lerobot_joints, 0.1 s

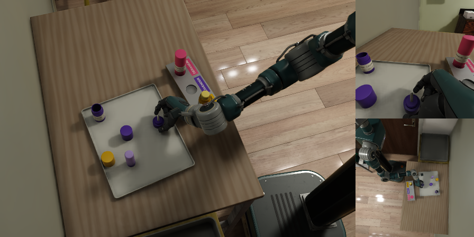R joints 10 19 -27 84 -27 -73 131, 563 -242 847, 57 5 -82, 9 -100 -1, 30, tips 15 16 125, 15 78 125, 6 44 74, -10 41 66, -22 39 60. Torso joints 861. Camera 614 297 1896, -9 -45 -89, -99 16 2
{"j1.pos": 10.3, "j2.pos": 19.0, "j3.pos": -27.3, "j4.pos": 84.1, "j5.pos": -27.0, "j6.pos": -72.6, "j7.pos": 130.8, "grip.pos": 31, "thumb_x.pos": 15.1, "thumb_y.pos": 15.8, "thumb_z.pos": 124.8, "index_x.pos": 15.4, "index_y.pos": 77.8, "index_z.pos": 125.4, "middle_x.pos": 6.4, "middle_y.pos": 43.6, "middle_z.pos": 74.4, "ring_x.pos": -9.7, "ring_y.pos": 40.5, "ring_z.pos": 66.2, "little_x.pos": -21.6, "little_y.pos": 39.3, "little_z.pos": 59.9, "t1.pos": 860.7}

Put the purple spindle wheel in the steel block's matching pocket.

{"j1.pos": 10.3, "j2.pos": 19.0, "j3.pos": -27.2, "j4.pos": 84.1, "j5.pos": -26.9, "j6.pos": -72.6, "j7.pos": 130.7, "grip.pos": 22, "thumb_x.pos": 15.1, "thumb_y.pos": 22.8, "thumb_z.pos": 124.8, "index_x.pos": 15.4, "index_y.pos": 72.8, "index_z.pos": 125.4, "middle_x.pos": 6.4, "middle_y.pos": 43.5, "middle_z.pos": 74.4, "ring_x.pos": -9.7, "ring_y.pos": 40.5, "ring_z.pos": 66.3, "little_x.pos": -21.4, "little_y.pos": 39.3, "little_z.pos": 60.0, "t1.pos": 860.7}
